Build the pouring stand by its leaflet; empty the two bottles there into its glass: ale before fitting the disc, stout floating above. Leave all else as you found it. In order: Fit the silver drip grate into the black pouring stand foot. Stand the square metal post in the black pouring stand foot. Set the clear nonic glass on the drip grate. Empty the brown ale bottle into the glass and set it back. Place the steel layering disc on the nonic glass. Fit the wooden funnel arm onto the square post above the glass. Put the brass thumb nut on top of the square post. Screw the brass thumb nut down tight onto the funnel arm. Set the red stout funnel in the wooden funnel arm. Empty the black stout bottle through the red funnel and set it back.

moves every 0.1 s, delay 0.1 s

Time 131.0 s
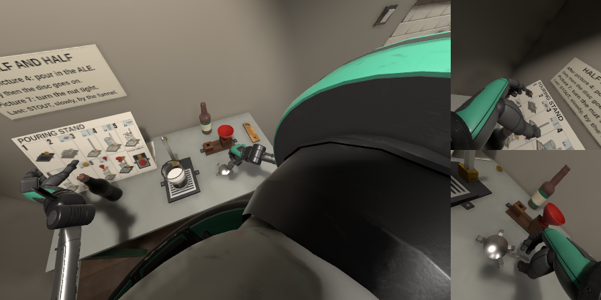C556 R513665345500600501452499588022t515529624i524566625m506566625r490540566l478539559e590582279 L368604302466527590594502535088t515505624i521402626m504402625r487402621l472403606e436600189 E459556

hold
hold
Rt500505500i500495500m500495500
hold
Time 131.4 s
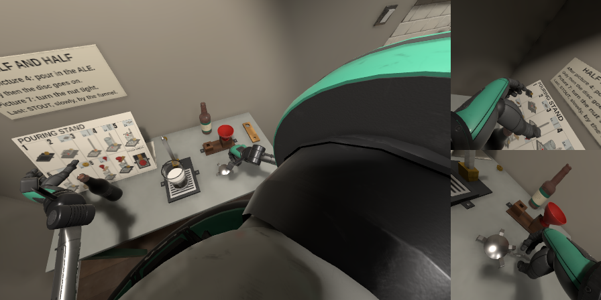C556 R513665345500600501452499588022t515529624i524566625m506566625r490540566l478539559e589583279 L368603302466527590594502535088t515505624i521402626m504402625r487402621l472403606e436600190 E459556

Ri500495500m500495500
Rt500504500i500495500m500495500
Rt500504500i500495500m500495500
Rt500504500i500495500m500495500
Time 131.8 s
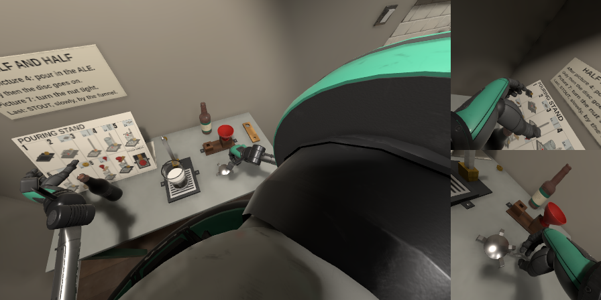C556 R513665345500600501452499588011t515534624i524560625m506559626r490540566l478539559e589583279 L368603302466527590594502535088t515505624i521402626m504402625r487402621l472403606e436600190 E459556

Rt499504500i500495500m500495500
Rt499504500i500494500m500495500
Rt500504500m500496500
Rt500504499i499498499m500498499
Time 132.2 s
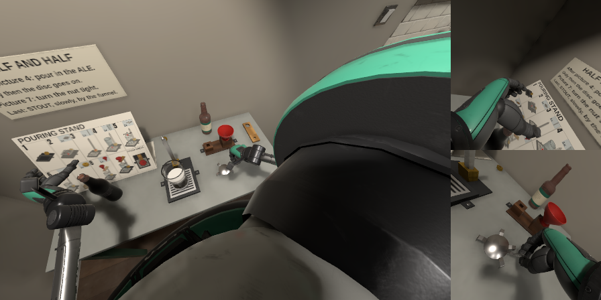C556 R513665345500600501452499588000t515538625i524553626m506553626r490540566l478539559e589583279 L368603302466527590594502535088t515505624i521402626m504402625r487402621l472403606e436600190 E459556

Rt501510496i498496498m500496497r500500498l501500498
Rt502516493i498493496m500493495r500500497
Rt502517493r500500497l501501497
Ri498492497m499492496r500500497
